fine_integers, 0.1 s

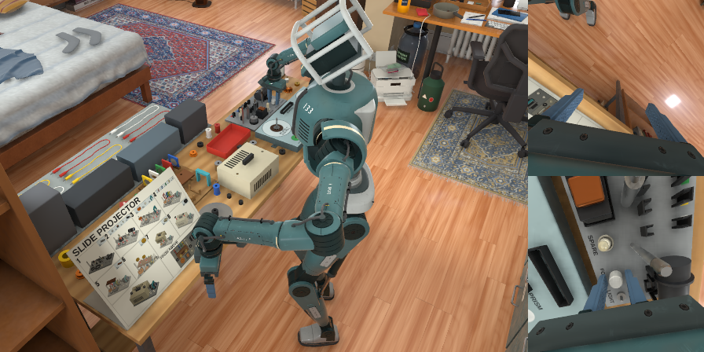R 235 -646 37, 1 0 -100, 86 -50 1, 32. L 390 467 151, 0 0 -100, 1 100 0, 110. Base. Camera 218 1213 1201, 3 -75 -67, -100 -3 -1
23467,-64630,3739,27219,15650,169,3150,38986,46748,15059,-163,-31411,64,11000,0,0,0

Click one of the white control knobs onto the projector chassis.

23467,-64629,4389,27219,15641,168,3150,38988,46745,15048,-165,-31411,63,11000,-3,-1,-2
